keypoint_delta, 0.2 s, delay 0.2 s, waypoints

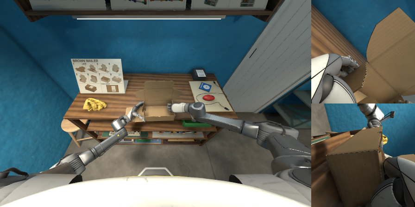R 131 686 487, -17 70 69, -99 -10 -14, 13, tips 16 37 133, 24 66 135, 6 66 134, -11 64 131. L -75 679 453, 100 5 5, 5 -1 -100, 104, tips 6 36 117, 26 -127 125, 6 -128 125, -11 -129 121. Base. Head 0 52. Camera 1544, 0 79 61, 100 0 0

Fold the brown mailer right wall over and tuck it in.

R504500501480499497504501499t500506498i500498500m500500500r500500500 L499505501500495498501493498t499496503i499502501m500501500r500500500 B500500500
